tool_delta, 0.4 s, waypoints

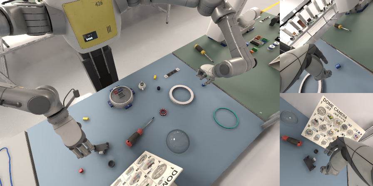R -239 562 172, 0 100 0, 59 0 -81, 47, tips 13 19 134, 25 82 136, 7 83 135, -12 83 131. L 345 639 541, 0 100 0, 35 0 -94, 14, tips 15 -29 134, 16 -72 135, 7 -47 80, -11 -43 71. Base. Camera 705, -3 81 59, 100 4 0

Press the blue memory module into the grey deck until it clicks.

R500500500499501500500t500499500i500501500r500499501 L513497510500500500499t500500500i500499500m500500500r500500500 B500500500
